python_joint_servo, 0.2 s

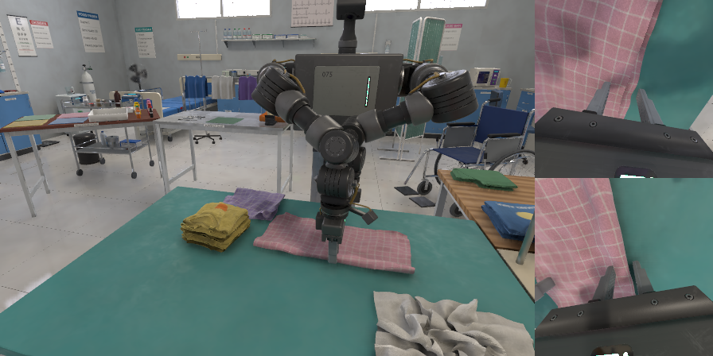R joints 91 -7 -125 62 -56 20 82, 574 -12 806, -5 6 -100, 99 -13 -6, 32. L joints 90 -1 -117 108 -63 -11 100, 398 11 804, 4 -5 -100, -99 12 -4, 47. Torso joints 721. Base. Camera 1242 -55 1277, -91 -18 -37, -19 98 0
right.servo_j([1.589, -0.117, -2.187, 1.084, -0.974, 0.356, 1.423])
right.gripper.move(0.032)
left.servo_j([1.570, -0.019, -2.036, 1.886, -1.092, -0.190, 1.741])
left.gripper.move(0.047)
torso.move(0.721)
base.move(0.000, 0.000, 0.000)

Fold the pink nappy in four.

right.servo_j([1.584, -0.119, -2.190, 1.077, -0.972, 0.354, 1.420])
left.servo_j([1.562, -0.025, -2.042, 1.874, -1.094, -0.191, 1.737])
